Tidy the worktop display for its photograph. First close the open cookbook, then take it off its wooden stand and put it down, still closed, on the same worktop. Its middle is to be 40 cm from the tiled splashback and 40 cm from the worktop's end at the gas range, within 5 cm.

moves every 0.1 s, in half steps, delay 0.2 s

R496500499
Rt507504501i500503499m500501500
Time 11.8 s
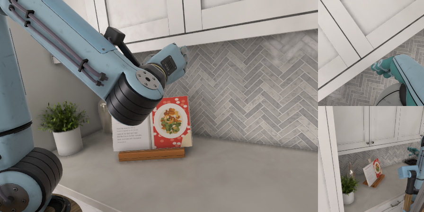C514 R496507393473503596588460526096t515488623i521606624m504606625r487607622l472604602e414459354

Rt537527501i501509496m500509499r500504499
Rt558557487i503525486m500522495r499513495l497504497
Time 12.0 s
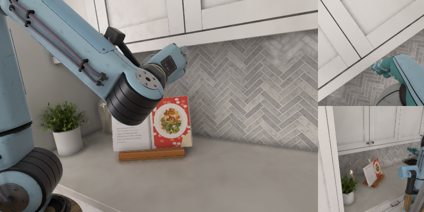C514 R496507393473503596588460526096t515488623i521606624m504606625r487607622l472604602e414459354

Rt550581467i505530479m500539482r497528485l494509493
Rt510587453i505527478m500535479r496531480l490516486
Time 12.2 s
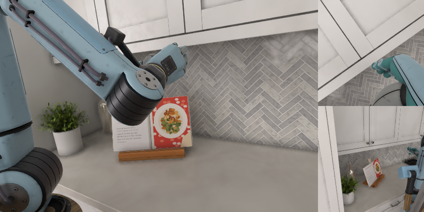C514 R496507393473503596588460526094t539502625i522611622m504612625r487609621l472604602e415459354

Rt485561464i503516485r496521484l491516485
Ri501505494l494508492
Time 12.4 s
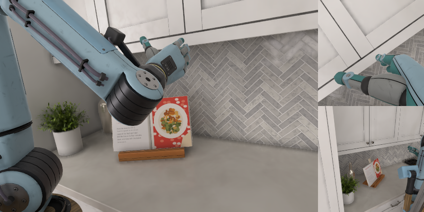C514 R496507393473503596588460526064t580556603i525631610m504639615r486628612l468608600e414459354

Rt488510496i500500499m501501499l498503497
Rt496502500i498481512m501489509r500496504l499502497
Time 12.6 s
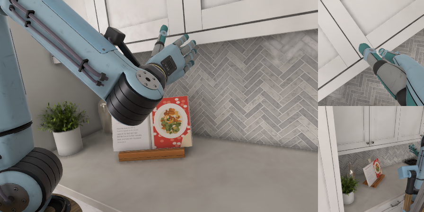C514 R496507393473503596588460526034t566596578i527640601m504651604r483641601l462619590e414459354

Rt501498502i497458512m501464516r502477513l501491505
Rt504495503i497449503m500444510r503453513l504471510
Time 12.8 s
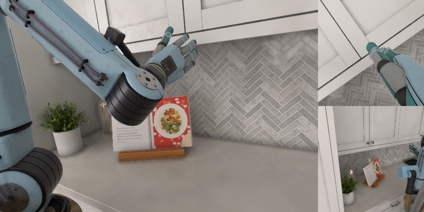C514 R496507393473503596588460526029t560601576i526638602m504651604r482642600l461619590e414459354

Rt505496501i498462493m500450497r503450503l506456504
Rt504497500m500470492r502463494l505464496
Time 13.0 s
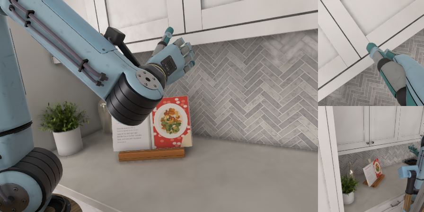C514 R496507393473503596588460526002t560600578i524608614m505626618r484627611l462613594e414459354

Ri500494496
Rt501499501r501493496
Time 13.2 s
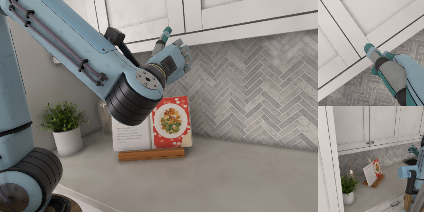C514 R496507393473503596588460526000t563597579i523584607m505591614r486590612l467582598e414459354

Rr500497497l501497497
R491502513498496496500
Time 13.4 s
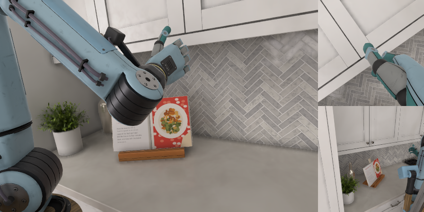C514 R496507393473503596588460526000t565596578i523581605m505585612r486580608l467571594e414459354

R483508534495492489500
R470516562491486481500
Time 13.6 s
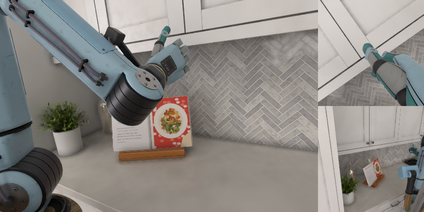C514 R496507393473503596588460526000t565596579i523580605m505585611r487579606l469570592e414459354

R457524585489480475500
R445528601488476469500
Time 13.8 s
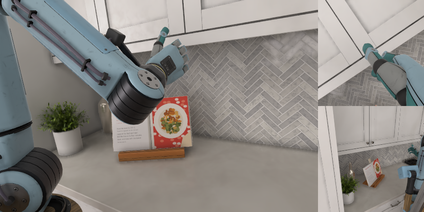C514 R495508396471506596586458529000t565596579i523580605m505585611r486578605l469569591e415459354

R439532609487474466500
R434534613488474465500
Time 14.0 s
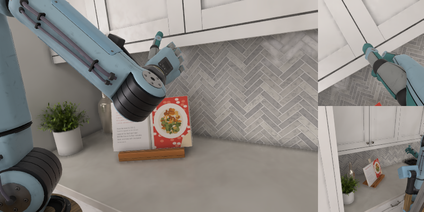C514 R492510403466511593581453535000t565596579i523580605m505585611r486578605l469569591e415459355

R433536612487472464500
R430536612487472464500
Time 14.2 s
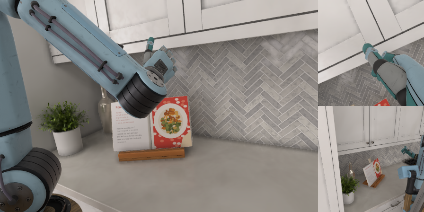C514 R487513412461518590573447543000t565596579i523580605m505585611r486578605l469569591e415459355

R429536609487474464500
R428536611488474465500
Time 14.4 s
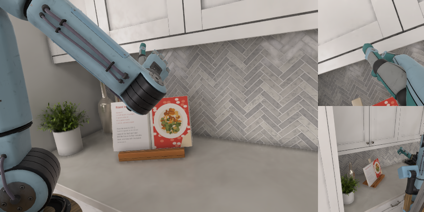C514 R481517421456526586564441550000t565596579i523580605m505585611r486578605l469569591e416459356

R427536610488474465500
R427538610487474464500
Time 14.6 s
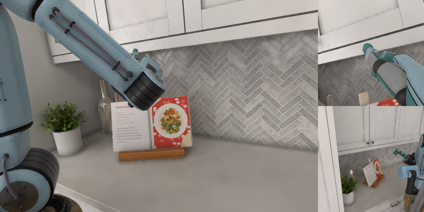C514 R475520430453534581553437557000t565596579i523580605m505585611r486578605l469569591e417459357

R425536609487476464500
R423536607488476462500
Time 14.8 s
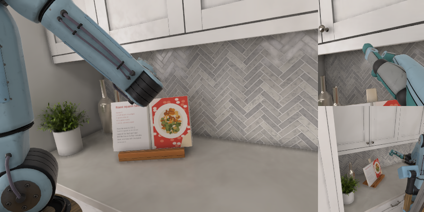C514 R469524440450541576542435563000t565596579i523580605m505585611r486578605l469569591e418459359

R421536608490476463500
R419536607490476463500
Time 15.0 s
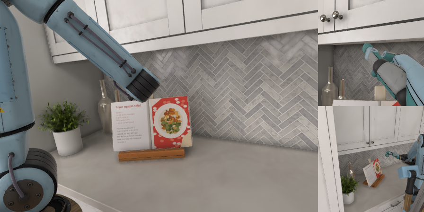C514 R463527448449549571530434568000t565596579i523580605m505585611r486578605l469569591e419459360

R417538606490476463500
R417538603490476463500
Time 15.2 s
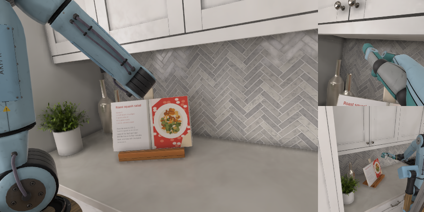C514 R457530457450557565518433572000t565596579i523580605m505585611r486578605l469569591e420459362

R415540602490478463500
R412540599491478464500
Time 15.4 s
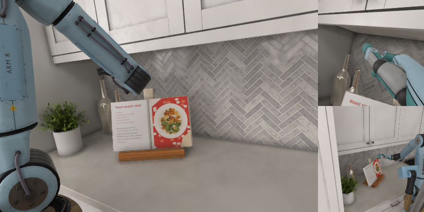C514 R451534466452564560506434575000t565596579i523580605m505585611r486578605l469569591e422460365

R410542598491478464500
R412540592491480464500
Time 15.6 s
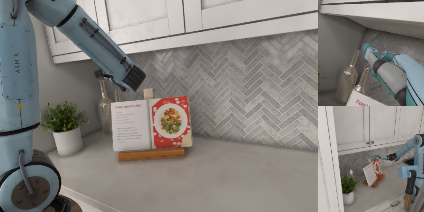C514 R444537474455571555494437577000t565596579i523580605m505585611r486578605l469569591e423460368

R415538584493482465500
R426532570495486469500
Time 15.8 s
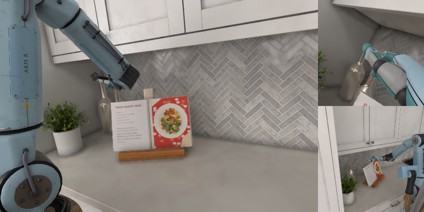C514 R437541482459576550482440578000t565596579i523580605m505585611r486578605l469569591e425461371

R439526555497488476500
R457516536499492484500
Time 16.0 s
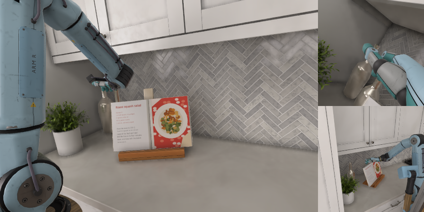C514 R430545489464581546473444578000t565596579i523580605m505585611r486578605l469569591e426461375

R476508520
hold
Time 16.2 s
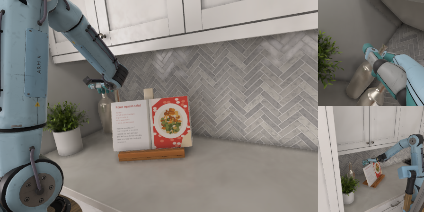C514 R426547493469584544466447578000t565596579i523580605m505585611r486578605l469569591e427462378

hold
hold
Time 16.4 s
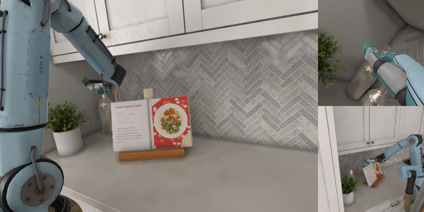C514 R424547495470585544464448577000t565596579i523580605m505585611r486578605l469569591e428462380

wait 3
R494500498
hold
hold
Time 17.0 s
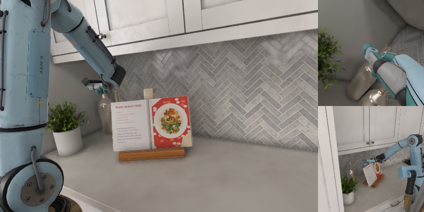C514 R424547495470585544464447577000t565596579i523580605m505585611r486578605l469569591e428462380

hold
R496502502
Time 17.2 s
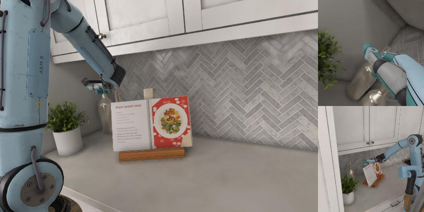C514 R424547495470585544464447577000t565596579i523580605m505585611r486578605l469569591e427462380

R499514519
R501528540
R503546554500500497500
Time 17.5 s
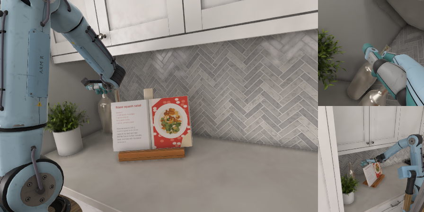C514 R424548495470585544464447577000t565596579i523580605m505585611r486578605l469569591e427462380

R503556554
R502562536
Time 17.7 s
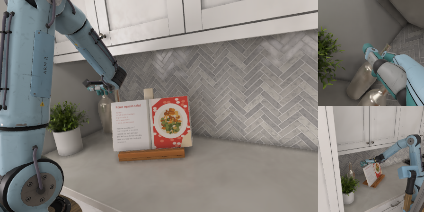C514 R424550499470585544464447577000t565596579i523580605m505585611r486578605l469569591e429463382

R501564513e543524546
R500562490
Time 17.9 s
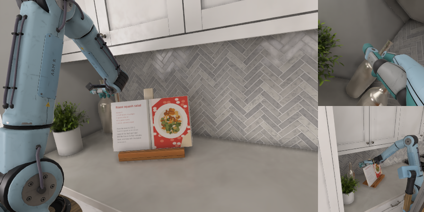C514 R425555503470585543464448577000t565596579i523580605m505585611r486578605l469569591e433465388

R500554473
R499534457502498501500
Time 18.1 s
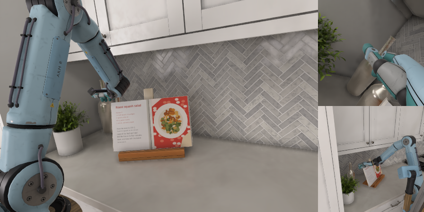C514 R425560504471585543464448577000t565596579i523580605m505585611r486578605l469569591e436467392

R499512443
R499492433500496503500
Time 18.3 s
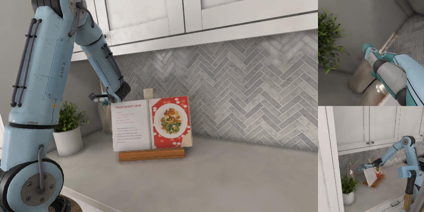C514 R425565502471585544464448577000t565596579i523580605m505585611r486578605l469569591e438468394

R499478426499496502500
R506472416498494503500l500499500
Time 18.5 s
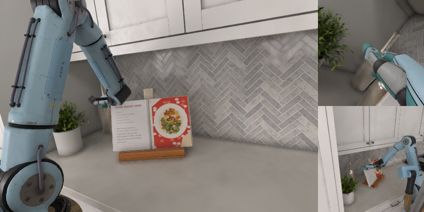C514 R426565497470585544463447577000t565596579i523580605m505585611r486578605l468569591e438468393

R512468408499494504500
R522466400498494506500
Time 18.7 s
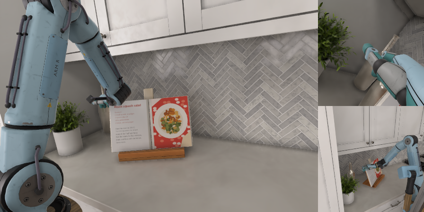C514 R426563491469585543463447576000t565596579i523580605m505585611r486578605l468569591e436466388

R530464399498494506500l500499499
R544464401498492506500
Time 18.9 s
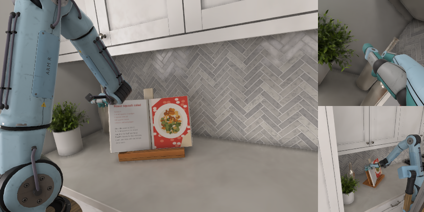C514 R427561484467584543462447576000t565596579i523580605m505585611r486578605l468569591e433464383

R553466405498492506500l500499499
R566468412498492506500
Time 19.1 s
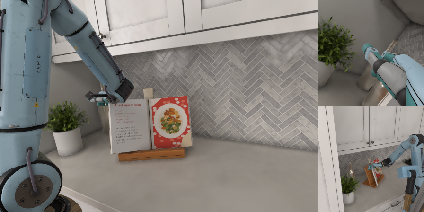C514 R430558475465584542462446575000t565596579i523580605m505585611r486578605l468569591e430462377

R574472417497492505500
R585474426498492503500l500499500
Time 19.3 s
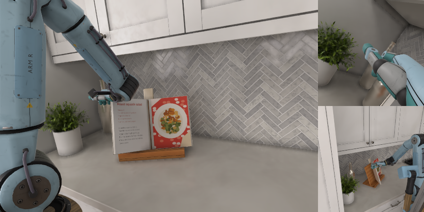C514 R434555467462583541461446574000t565596579i523580605m505585611r486578605l468568591e428461373

R591478435497492505500
R600482446497492505500
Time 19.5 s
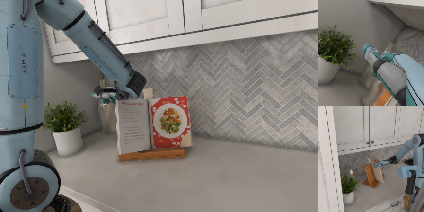C514 R441552460460583539460446574000t565596579i523580605m505585611r486578605l468568591e427461370

R605486457498494506500
R610490470498498506500
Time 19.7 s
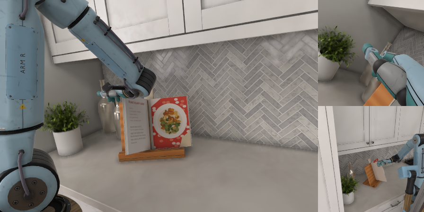C514 R449550455458583538459446573000t565596579i523580605m505585611r486578605l468568591e429461370

R612494481500502507500l500500501
R612500494500504510500l500501500
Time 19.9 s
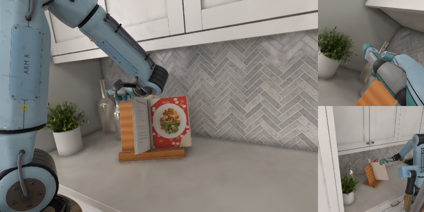C514 R458549452456582537459445573000t565596579i523580605m505585611r486578605l468568591e433462370

R612504509500506510500l500501500
R608508521500506510500
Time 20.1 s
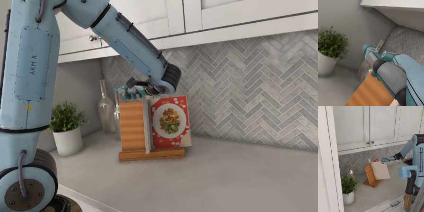C514 R467549450455581537461444573000t565596579i523580605m505585611r486578605l468568591e439463372

R601510530501506508500
R584512533501506508500
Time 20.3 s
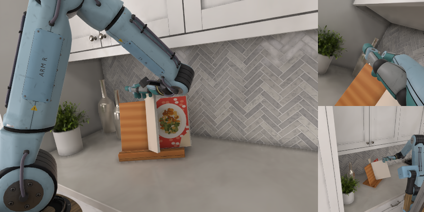C514 R477549451453580538463443574000t565596579i523580605m505585611r486578605l468568591e446465375

R564510531
R538506520
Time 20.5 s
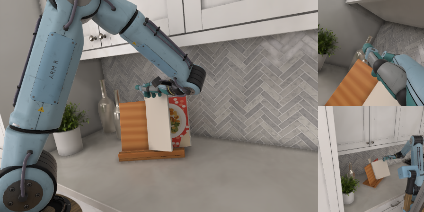C514 R485550454451578539466442574000t565596579i523580605m505585611r486578605l468569591e453468377

R516502509502502501500
hold
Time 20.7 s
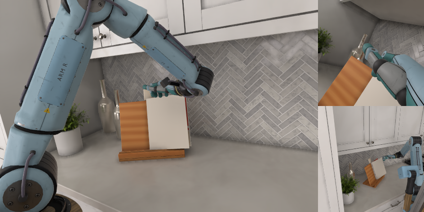C514 R491551456450577539468441574000t565596579i523580605m505585611r486578605l468569591e459471380

hold
hold
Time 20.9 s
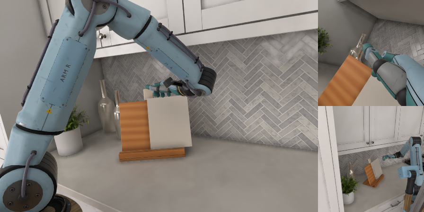C514 R492551457450577540469441574000t565596579i523580605m505585611r486578605l468569591e461473380

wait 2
R494498501
hold
